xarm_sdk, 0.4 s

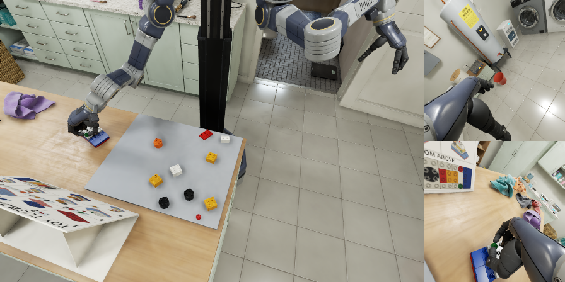R 440 -465 38, 1 -7 -100, 17 -98 7, 4, tips 18 33 107, 19 59 108, 7 43 68, -10 41 61, -22 40 55. L 242 589 261, 0 0 -100, -62 -78 -1, 96, tips 15 12 123, 21 -106 124, 4 -106 125, -13 -107 122, -28 -104 102. Base. Camera 1008 10 702, -65 0 -76, -3 100 2
right.set_servo_cartesian([440.0, -464.6, 38.3, 176.2, 0.3, 9.7])
right.set_gripper_position(32)
right.move_thumb(18.4, 32.6, 106.7)
right.move_index(18.7, 58.9, 107.6)
right.move_middle(6.6, 43.4, 68.5)
right.move_ring(-9.6, 41.3, 61.0)
right.move_little(-21.7, 40.5, 55.2)
left.set_servo_cartesian([241.5, 589.5, 260.7, -179.7, -0.1, -38.5])
left.set_gripper_position(850)
left.move_thumb(15.1, 12.0, 123.1)
left.move_index(21.1, -105.7, 124.2)
left.move_middle(4.0, -106.2, 125.3)
left.move_ring(-12.5, -106.9, 121.5)
left.move_little(-28.1, -104.4, 102.2)
base.move(0.0, 0.0, 0.0)

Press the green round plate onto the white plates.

right.set_servo_cartesian([439.9, -463.0, 36.7, 176.2, 0.3, 9.8])
right.set_gripper_position(5)
right.move_thumb(18.5, 34.1, 106.1)
right.move_index(18.4, 57.4, 106.6)
right.move_middle(6.6, 43.4, 68.9)
right.move_ring(-9.6, 41.2, 61.5)
right.move_little(-21.5, 40.5, 55.1)
left.set_servo_cartesian([241.8, 589.4, 260.6, -179.7, -0.1, -38.5])
base.move(0.0, -0.1, 0.0)
